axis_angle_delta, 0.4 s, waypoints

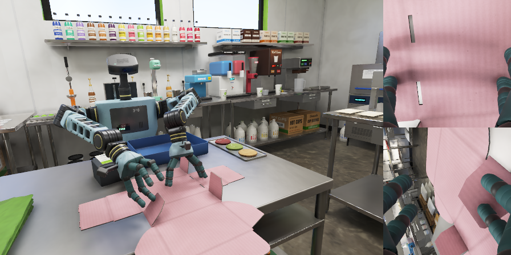R 794 -83 87, 79 35 -50, -46 -21 -86, 69, tips 19 -43 131, 19 42 131, -19 43 131, -19 -43 131. L 661 79 22, 37 -2 -93, -5 -100 0, 112, tips 19 66 131, 19 -67 131, -19 -67 131, -19 67 131. Base. Camera 1343 -209 390, -88 41 -24, 43 90 -5

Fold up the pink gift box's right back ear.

right position: 0.0 1.4 -2.1; rotation: 0.94 0.20 -0.28 0.1; thumb: 0.0 0.0 0.0; index: 0.0 0.0 0.0; middle: 0.0 -0.1 0.0
left position: 0.1 0.0 -0.8; rotation: -0.61 -0.11 -0.79 0.3; thumb: 0.0 0.0 0.0; index: 0.0 0.1 0.0; middle: 0.0 1.0 0.3; ring: 0.0 -0.7 0.2
base: 0.0 0.0 0.0
